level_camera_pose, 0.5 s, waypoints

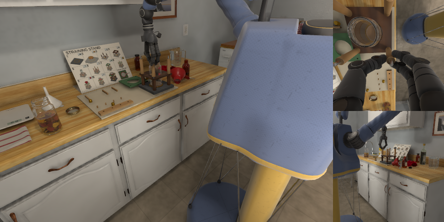R -96 295 1072, 5 100 -4, 59 -7 -80, 8, tips 0 -15 176, 15 17 177, -15 13 177. Base. Camera 1426, -1 52 86, 100 2 0
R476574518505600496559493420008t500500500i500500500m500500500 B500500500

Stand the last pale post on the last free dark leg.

R476577518504600495559493420000t500517492i500485494m500488495
